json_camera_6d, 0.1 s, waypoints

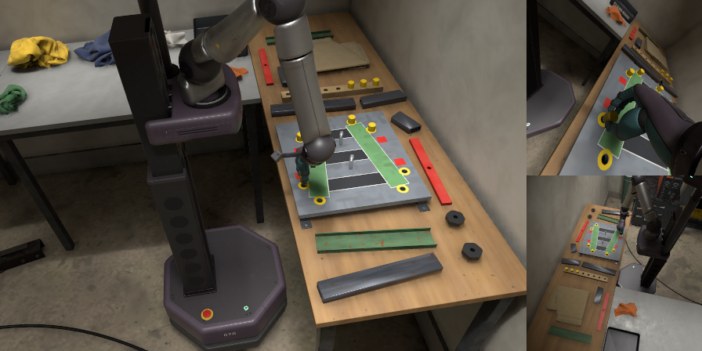R 120 2 1256, 6 71 70, -11 -69 71, 17, tips 16 31 124, 24 63 125, 6 64 125, -10 43 56, -22 42 51. Base. Camera 1804, -6 -72 -70
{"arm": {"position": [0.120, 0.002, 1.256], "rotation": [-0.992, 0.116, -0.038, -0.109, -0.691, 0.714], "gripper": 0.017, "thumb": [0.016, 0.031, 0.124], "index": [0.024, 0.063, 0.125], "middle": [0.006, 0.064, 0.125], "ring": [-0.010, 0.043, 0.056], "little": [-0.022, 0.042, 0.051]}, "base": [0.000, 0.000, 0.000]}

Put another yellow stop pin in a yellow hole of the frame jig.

{"arm": {"position": [0.119, 0.002, 1.257], "rotation": [-0.994, 0.104, -0.033, -0.096, -0.691, 0.716], "gripper": 0.002, "thumb": [0.017, 0.047, 0.119], "index": [0.023, 0.054, 0.123], "middle": [0.006, 0.055, 0.122], "ring": [-0.010, 0.043, 0.055], "little": [-0.021, 0.041, 0.051]}, "base": [0.000, 0.000, 0.000]}
